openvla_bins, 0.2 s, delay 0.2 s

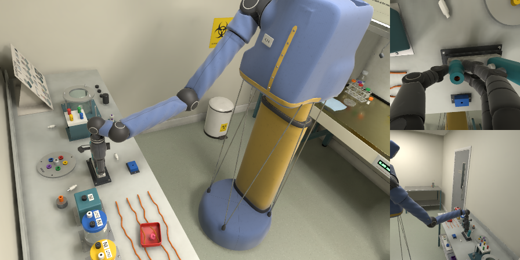R -451 182 1384, -14 76 63, -33 -64 69, 25, tips 0 -24 176, 15 24 178, -15 24 177. Base. Camera 1137, 14 -77 -62

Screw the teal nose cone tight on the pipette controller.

127 128 128 117 190 176 17 128 128 128 128 128 128 128 128 128 128 128 128
